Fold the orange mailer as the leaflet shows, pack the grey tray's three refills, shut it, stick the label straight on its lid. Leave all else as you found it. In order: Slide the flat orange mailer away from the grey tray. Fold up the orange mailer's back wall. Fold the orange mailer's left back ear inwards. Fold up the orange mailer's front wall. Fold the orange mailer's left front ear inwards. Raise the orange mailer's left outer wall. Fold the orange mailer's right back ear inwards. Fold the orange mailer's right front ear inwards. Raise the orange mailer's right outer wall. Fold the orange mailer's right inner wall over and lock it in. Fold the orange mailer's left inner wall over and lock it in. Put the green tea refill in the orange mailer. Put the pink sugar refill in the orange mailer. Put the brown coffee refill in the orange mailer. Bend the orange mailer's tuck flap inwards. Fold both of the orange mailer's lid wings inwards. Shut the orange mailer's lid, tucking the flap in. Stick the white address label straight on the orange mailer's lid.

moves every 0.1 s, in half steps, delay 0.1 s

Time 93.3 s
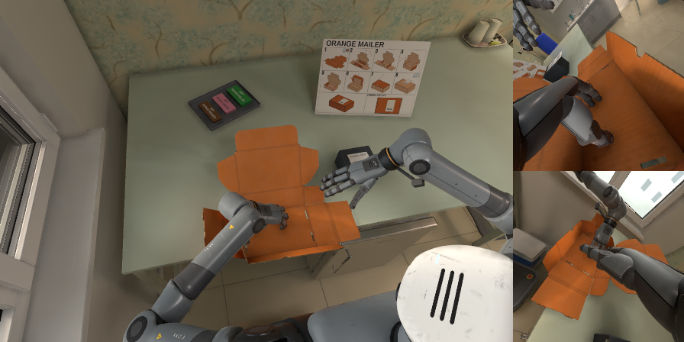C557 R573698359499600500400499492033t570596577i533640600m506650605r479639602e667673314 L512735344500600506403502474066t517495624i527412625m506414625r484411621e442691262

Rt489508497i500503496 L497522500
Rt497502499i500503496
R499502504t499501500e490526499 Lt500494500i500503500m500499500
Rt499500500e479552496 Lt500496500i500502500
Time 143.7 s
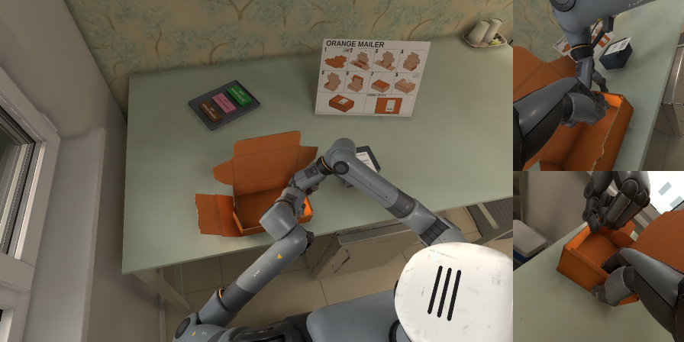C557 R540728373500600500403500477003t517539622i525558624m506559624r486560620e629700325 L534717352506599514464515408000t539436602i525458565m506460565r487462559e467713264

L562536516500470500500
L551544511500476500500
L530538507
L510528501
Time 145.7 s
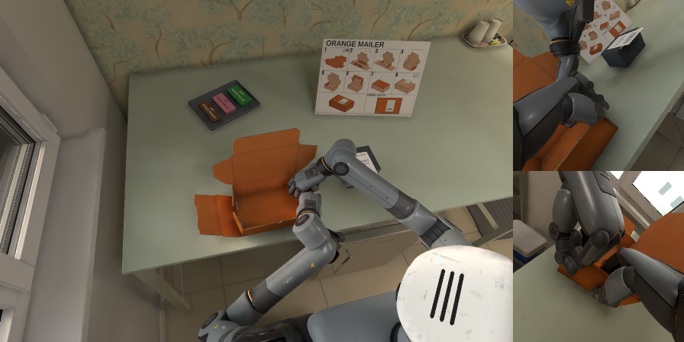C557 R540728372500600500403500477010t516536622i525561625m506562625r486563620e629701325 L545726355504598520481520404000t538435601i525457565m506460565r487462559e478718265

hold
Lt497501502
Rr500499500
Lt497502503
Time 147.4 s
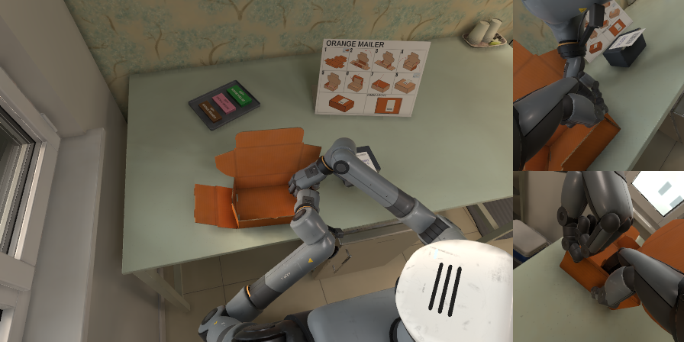C557 R540728373500600500403500477010t517536621i525562625m506562625r486560620e629700325 L540719353503599515479516403000t535439604i525456564m506460565r487462559e474716266

Ri500499499 L449484489497530503500t502499498
Rt500494502m500499500r500501501 L450490494497532503500i500501500
Rt500499500i500498499m500498499r500496501 L449492495494532503500t501499499
Rt500501500i500497500 L450492494494532503500
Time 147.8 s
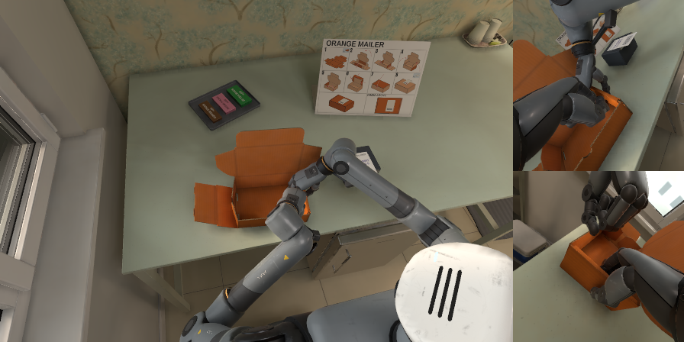C557 R540728373500600500403500477012t517533623i525562624m506562625r486561621e629700325 L529716351504599512459513410000t537438602i525456565m506459564r487462559e463711262

Rt500498501i500501501m500501500r500502500 L450490494496534501500e449466489
L450492494496534501500e452464489
L450492494496532501500t500499500i500501500
Rt500499500r500502500 L449492495494532503500
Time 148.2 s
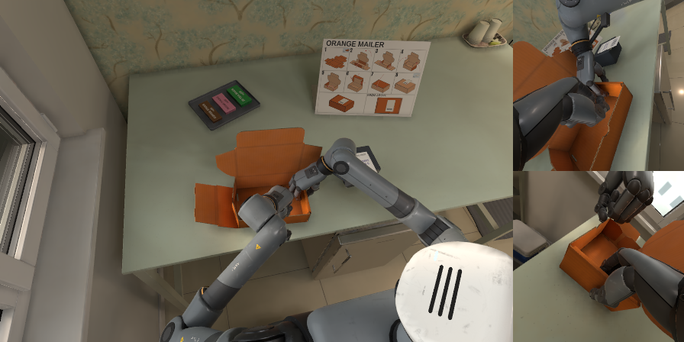C557 R540728373500600500403500477014t517532624i525562625m506562625r486561621e629700325 L518714349505600508438509422000t538438602i525456564m506459564r487462559e453704260

L462494496496524501500t499498500i500502500
L483496497497512500500t499498499
hold
hold
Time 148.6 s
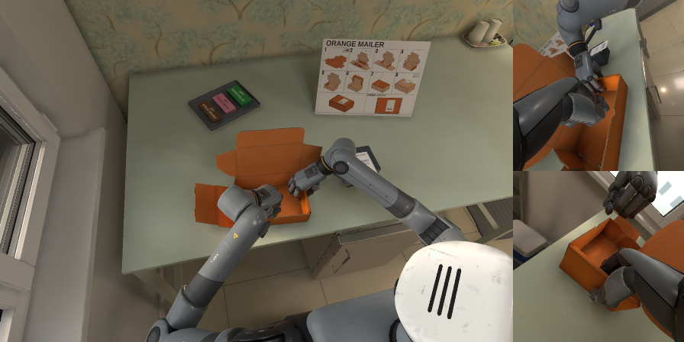C557 R540728373500600500403500477015t517531623i525562625m506562625r486562621e629700325 L511713348505600505428507431000t537437603i525458565m506459564r487462559e450701259

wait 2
R500500500
hold
L501500499
hold
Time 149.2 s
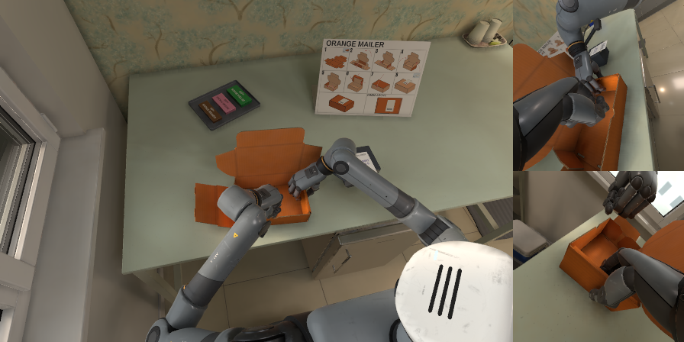C557 R540728373500600500403500477015t517531623i525562625m506562625r486562621e629700325 L511713348505600504428507431000t537437603i525458565m506459564r487462559e450701259

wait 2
Lt500500501i500503503m500500501
Lt499511510i499507523m500502512r500502505
Lt494535521i500487551m500489540r501501527
Lt489555520i503450558m500458556r499479554
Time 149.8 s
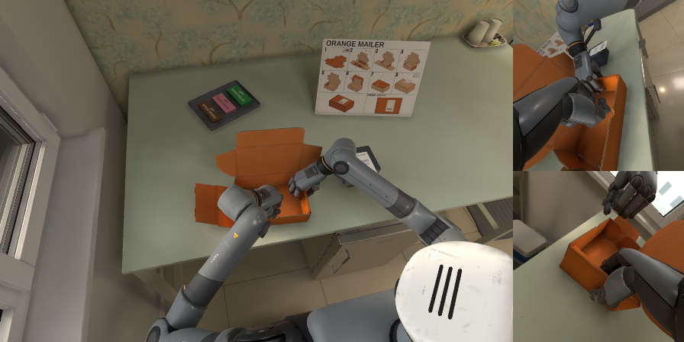C557 R540728373500600500403500477015t517531623i525562625m506562625r486562621e629700325 L512713348505600504428507431000t538454615i524464584m506461580r487466567e450701259

Lt482555508i505432540m500435545r496443555
Lt486542499i505447509m500444521r494431534
Lt489524496i502476497r496455509
Li501492498m500489499r498481498
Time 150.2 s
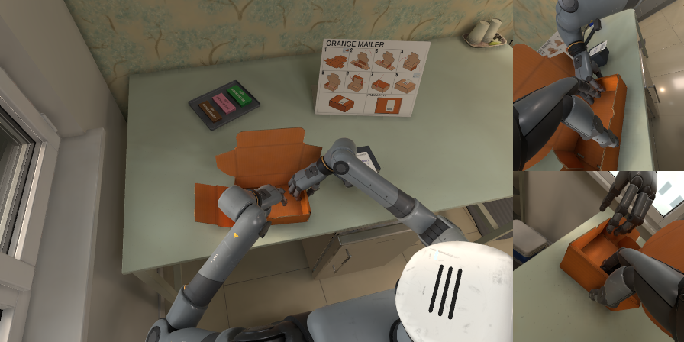C557 R540728373500600500403500477015t517531623i525562625m506562625r486562621e629700325 L512713348505600504428507431096t520509623i529396624m506397625r483402623e450701259

Lr499491498
hold
Rt500505500i499494500m500495500r500495500 Lt500494502i499506501m500505500r500505500
Lt500489502i499511501m500511500r501512500
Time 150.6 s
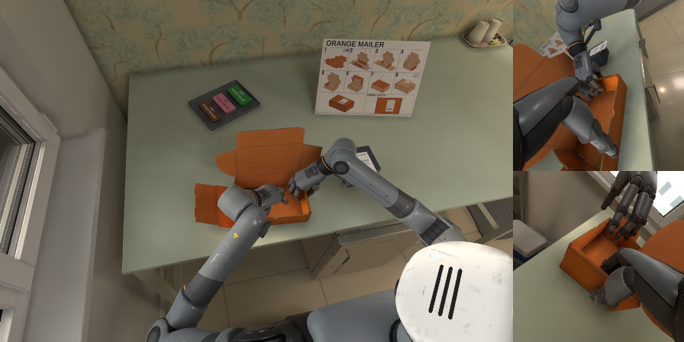C557 R540728373500600500403500477013t517532623i525561625m506562625r486562621e629700325 L512713348505600504428507431096t517512622i529396624m506394625r482395621e450701259

Ri499494500m500495500r500495500 Li499511501m500512500
Rt500499500i500499499m500495500r500495500 Lt500489500i499512500m500511500r501511500
Rm500495500r500495500 Lt500490500i499512500m500512500r501511500
Rt500501499i500498499m500499499r500495500 Lt500490500i499511500m500512500r501511500
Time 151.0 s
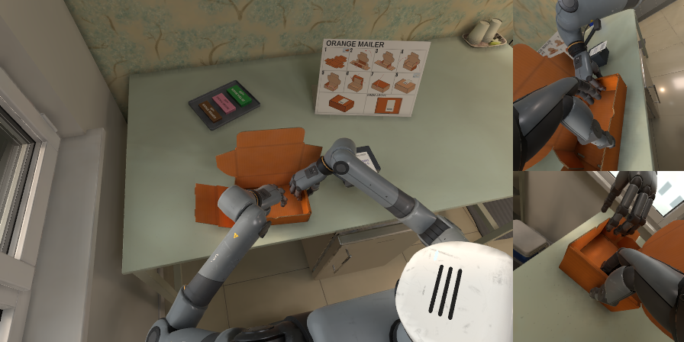C557 R540728373500600500403500477008t517532624i525558625m506556625r487555621e629700325 L512713348505600504428507431070t517497624i527412625m506410625r484411621e450701259

Rt501515495i499490497m500498498r500495500 Lt500489500i499511500m500512500r501511500
Rt503528489i499483494m500494496 Lt500490500i499511500m500512500r501512500
Rt505535484i498480492m500491496r500495498 Lt500491500i499512500m500512500r501512500
Ri498480491r501493497 Lt500491500i499512500m500513500r501512500
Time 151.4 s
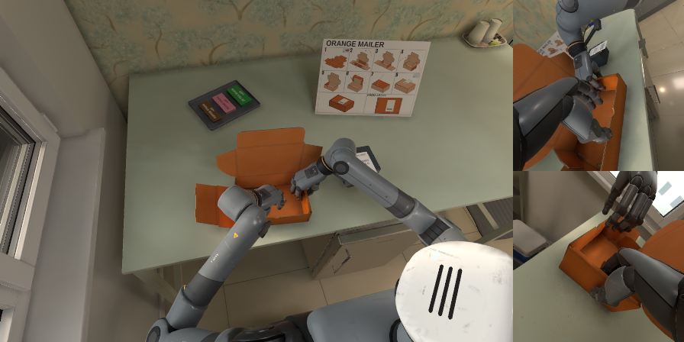C557 R540728373500600500403500477004t517535623i524556625m506555624r487552622e629700325 L512713348505600504428507431043t517485624i526426625m506425625r485426621e450701259

Rm500492496 Lt500491500i499506500m500506500r501506500
Lt500490500i500505500m500506500r500505500
Lt500497499i500504499m500503499
Lt501487496i499510497m500507498
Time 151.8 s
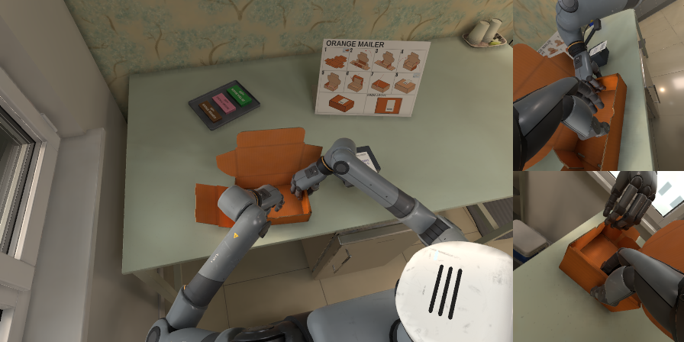C557 R540728373500600500403500477004t517535623i524556625m506554624r487552622e629700325 L512713348505600504428507431025t517475624i525434625m506434625r486433621e450701259

Lt500497500i500501500m500501500
Lt500492499i500503500m500502500
Lt499504502i500495502m500498501
Lt499502501
L480492495t500502500i500498500m500499500r500501500
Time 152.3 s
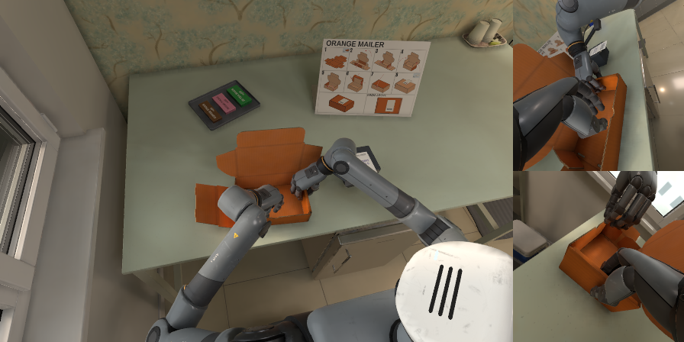C557 R540728373500600500403500477004t517535623i524556625m506554624r487552622e629700325 L512713348505600504428507431017t517470623i525437625m506436624r486434621e450701259

L443478489t500499500
L418470487504502496500
L411474486513508490500r500501500
L409480487518514481500
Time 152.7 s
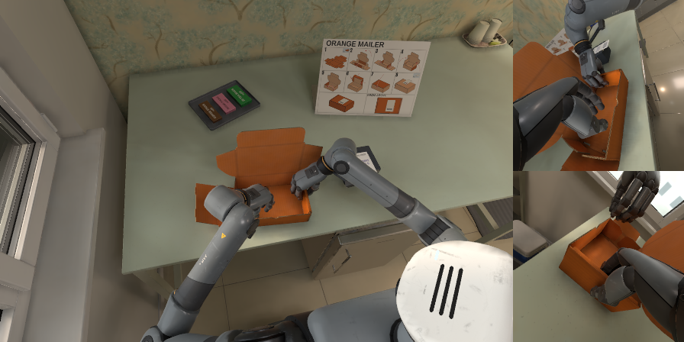C557 R540728373500600500403500477004t517535623i524556625m506554624r487552622e629700325 L499708346507599507427510432018t517471623i525436624m506435624r486435621e446698250

L409484490520516480500e511510446
Rt502517494i499490496m500496498r500496498 L411488494520516480500e515516464
Rt499500500i500499500m500499500r500501500 L411492497520516480500
Rt500499500i500501500m500501500 L409494501521516479500
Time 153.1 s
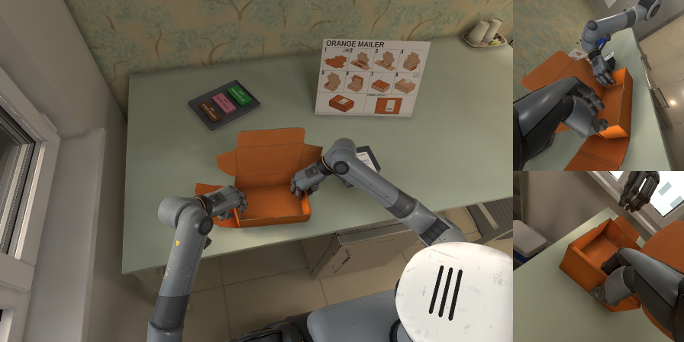C557 R540728373500600500403500477004t517535623i524556625m506555624r487552622e629700325 L481705345524595520423531444018t517470624i525436624m506435624r486436621e449701242

Rt500499500i500502500m500502500r500502500 L408498503521516479500
Rt500499500i500502500m500503500r500502500 L411502502520516480500
Rt500498500i500503500m500503500r500503500 L411506502521516481500
R500498500t500492499i501509499m500509500r499507499 L412516501522514480500
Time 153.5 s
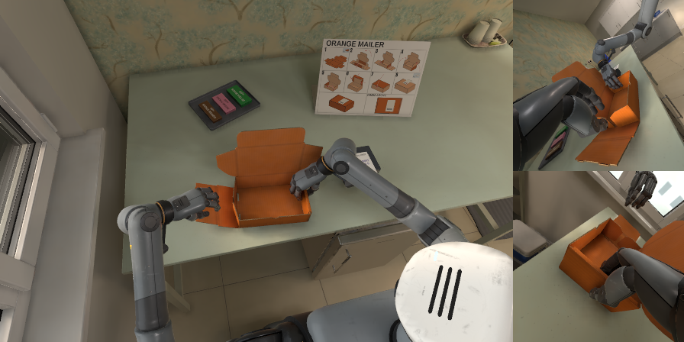C557 R540728373500600500403500477010t517532624i525559625m506557624r487554622e629700325 L461704345541586531424551459018t517470624i525436624m506435624r486436621e450702246

R503492500t500488499i501512499m500513500r499512499 L412524501521514479500
R504476501t500492500i501510500 L412530501520516480500
R504458501r499510500 L414534502520516480500
R501438501i500501500r499506500 L436528502515512484500e481470551
